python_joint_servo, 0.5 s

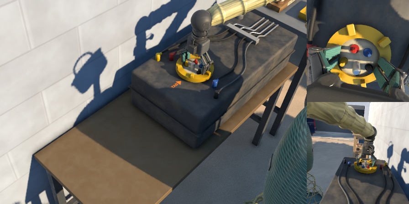R joints 154 61 25 120 112 75 152, 589 -394 245, -2 0 -100, -93 38 2, 103. Torso joints 518. Base. Camera 372 867 1349, 20 -65 -73, -94 -35 5
arm.servo_j([2.692, 1.062, 0.443, 2.101, 1.956, 1.310, 2.656])
arm.gripper.move(0.103)
torso.move(0.518)
base.move(0.000, 0.000, 0.000)

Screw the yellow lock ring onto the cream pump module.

arm.servo_j([2.705, 1.049, 0.426, 2.102, 1.961, 1.292, 2.869])
arm.gripper.move(0.095)
torso.move(0.517)
